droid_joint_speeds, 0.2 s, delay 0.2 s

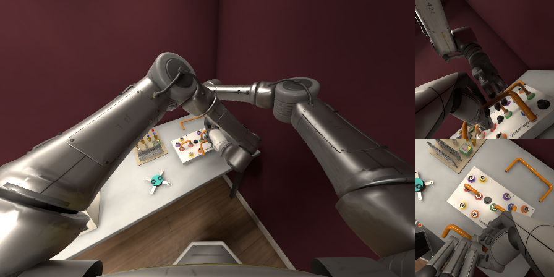R joints 86 23 -87 65 107 -87 26, 624 -44 937, -73 -34 -60, 48 37 -79, 29, tips 15 28 135, 25 73 136, 7 73 135, -11 44 71. L joints 104 2 -116 87 -126 102 -41, 605 -17 934, 48 36 -80, -73 -35 -59, 0, tips 18 -41 122, 19 -63 123, 7 -48 68, -11 -46 60. Torso joints 755. Base. Camera 137 -2 1453, 68 0 -74, -1 -100 0

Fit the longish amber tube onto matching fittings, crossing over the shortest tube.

[0.00, 0.00, 0.00, 0.00, 0.00, 0.00, 0.00, 0.83, 0.000, 0.015, 0.000, 0.000, -0.015, 0.000, 0.000, -0.024, -0.001, 0.000, 0.000, 0.000, 0.00, 0.00, 0.00, 0.00, 0.00, 0.00, 0.00, 1.00, -0.009, -0.001, 0.003, 0.000, 0.000, 0.000, 0.000, 0.000, 0.000, 0.000, 0.000, 0.000, 0.000, 0.000, 0.000, 0.00]
